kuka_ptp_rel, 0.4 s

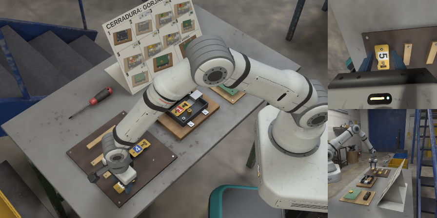R joints -17 48 96 0 35 148, 602 169 23, 0 0 -100, 77 -64 0, 48. Torso joints 589. Base. Camera 415 720 1124, 6 -62 -78, -100 -9 0

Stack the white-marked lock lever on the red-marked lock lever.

PTP_REL {A1 0.01, A2 -0.06, A3 -0.03, A4 0.01, A5 0.10, A6 -0.01}
GRIP(0.1)
